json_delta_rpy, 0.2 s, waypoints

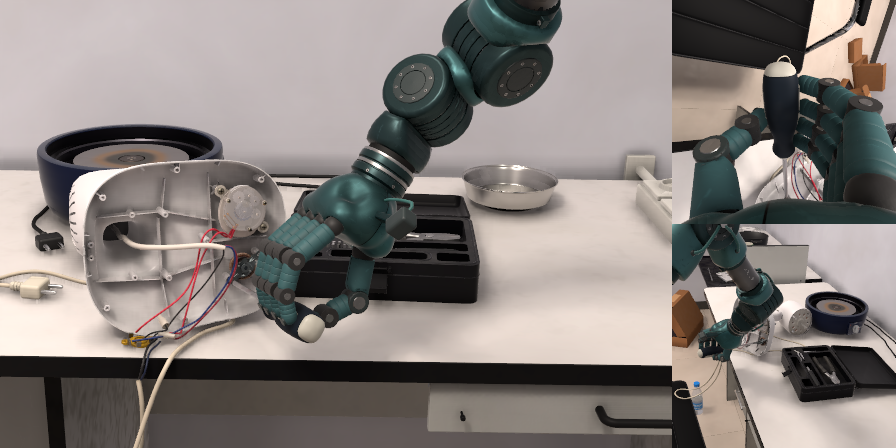R 382 433 90, -36 52 -77, -22 76 62, 24, tips 0 -23 145, 35 19 146, 12 20 146, -12 18 146, -35 16 146. Camera -571 403 510, 94 -1 -33, 0 -100 2

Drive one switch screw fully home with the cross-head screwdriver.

{"arm": {"position": {"x": 1.7, "y": -1.2, "z": -1.7}, "rotation": {"roll": 6.0, "pitch": 2.7, "yaw": -0.9}, "grip": 0.07, "thumb": {"thumb_x": 0.0, "thumb_y": 27.4, "thumb_z": -11.3}, "index": {"index_x": 0.0, "index_y": -12.2, "index_z": -3.9}, "middle": {"middle_x": 0.0, "middle_y": -14.4, "middle_z": -5.6}, "ring": {"ring_x": 0.0, "ring_y": -10.1, "ring_z": -3.3}, "little": {"little_x": 0.0, "little_y": -9.2, "little_z": -3.0}}}
